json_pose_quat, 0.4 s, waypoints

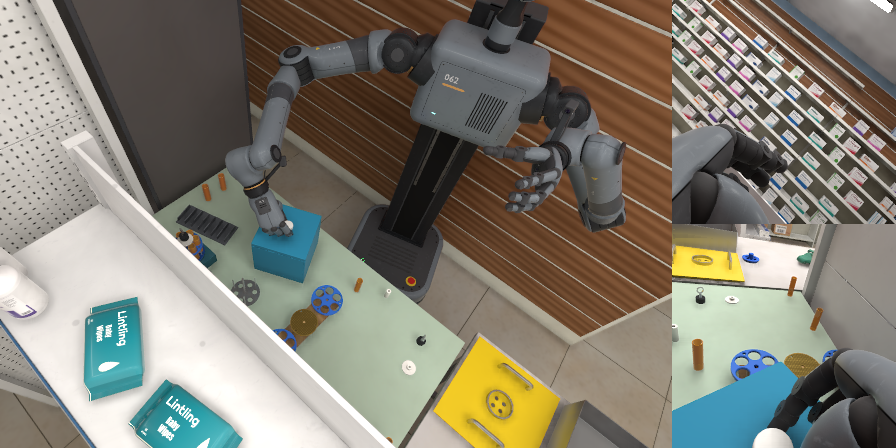R 515 -325 165, -28 25 -93, 77 63 -6, 15, tips 17 23 123, 25 63 124, 6 45 64, -14 43 56. L 480 84 596, 49 -87 -1, -85 -48 -21, 96, tips 17 13 122, 29 -106 123, 6 -107 125, -18 -107 121. Camera 1035 -56 1049, -56 -14 -82, -40 91 12
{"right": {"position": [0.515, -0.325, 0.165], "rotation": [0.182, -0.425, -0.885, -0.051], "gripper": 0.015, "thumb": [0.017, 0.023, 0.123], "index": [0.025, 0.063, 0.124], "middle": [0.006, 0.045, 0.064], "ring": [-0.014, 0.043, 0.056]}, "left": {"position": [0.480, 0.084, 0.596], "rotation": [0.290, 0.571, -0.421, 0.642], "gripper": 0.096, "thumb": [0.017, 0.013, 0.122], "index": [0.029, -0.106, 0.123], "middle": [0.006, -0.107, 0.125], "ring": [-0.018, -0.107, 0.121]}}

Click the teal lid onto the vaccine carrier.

{"right": {"position": [0.521, -0.327, 0.161], "rotation": [0.182, -0.423, -0.885, -0.064], "gripper": 0.000, "thumb": [0.018, 0.035, 0.121], "index": [0.024, 0.054, 0.122]}, "left": {"position": [0.486, 0.082, 0.595], "rotation": [0.291, 0.572, -0.422, 0.640]}}
